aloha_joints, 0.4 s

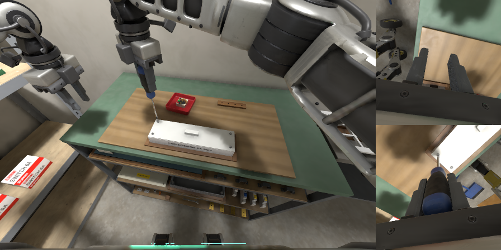R joints 99 -12 -82 55 -86 100 -67, 458 114 223, 0 0 -100, -71 -71 0, 29. L joints 113 63 -112 98 -80 87 112, 444 335 169, 0 0 -100, 98 -20 0, 32. Torso joints 462. Base. Head 0 50. Camera 117 0 451, 64 0 -77, 0 -100 0
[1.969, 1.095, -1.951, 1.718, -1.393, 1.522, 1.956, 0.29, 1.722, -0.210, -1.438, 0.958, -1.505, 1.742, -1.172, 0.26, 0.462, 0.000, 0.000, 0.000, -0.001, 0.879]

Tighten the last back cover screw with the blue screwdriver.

[1.968, 1.095, -1.951, 1.717, -1.393, 1.521, 1.956, 0.29, 1.693, -0.198, -1.460, 0.984, -1.515, 1.710, -0.902, 0.00, 0.463, 0.000, 0.000, 0.000, 0.000, 0.878]
